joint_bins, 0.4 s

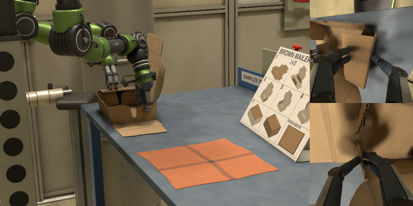R joints -38 -7 94 -27 -98 -55, 366 -41 57, 9 21 -97, -9 98 20, 0, tips 0 -8 145, 12 7 147, -12 7 147. L joints 10 -21 109 -11 -84 -104, 316 220 82, -3 -47 -88, 8 88 -48, 50, tips 0 33 145, 12 -35 147, -12 -34 147. Torso joints 784. Base. Camera -243 -1759 536, 34 91 -25, 93 -36 -4

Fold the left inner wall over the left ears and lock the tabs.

128 128 128 128 128 128 0 128 128 128 128 128 128 128 128 128 87 113 135 96 141 184 49 128 123 127 128 132 127 128 133 127 128 128 128 128
